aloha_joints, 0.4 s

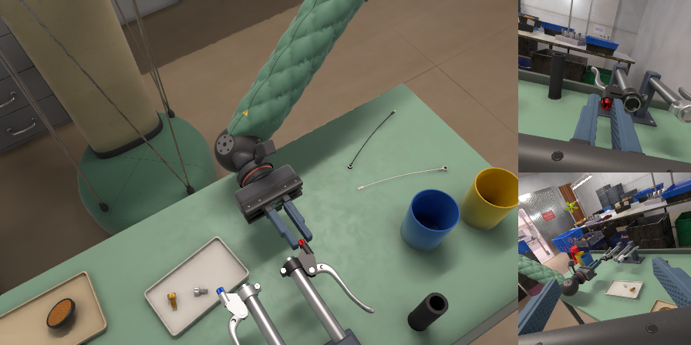R joints -24 27 19 139 -92 45 -35, 519 -295 327, 72 69 -7, 68 -72 -18, 110. L joints 66 38 -114 99 -39 -77 -56, 825 167 109, 100 0 0, 0 -100 0, 16. Torso joints 847. Camera 1054 5 777, -48 22 -85, 51 86 -6
[1.145, 0.672, -1.988, 1.734, -0.678, -1.340, -0.975, 0.14, -0.417, 0.465, 0.325, 2.428, -1.608, 0.788, -0.613, 1.00, 0.847]

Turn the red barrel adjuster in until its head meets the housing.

[1.153, 0.662, -1.992, 1.739, -0.666, -1.352, -0.982, 0.14, -0.418, 0.465, 0.324, 2.428, -1.608, 0.788, -0.615, 1.00, 0.847]
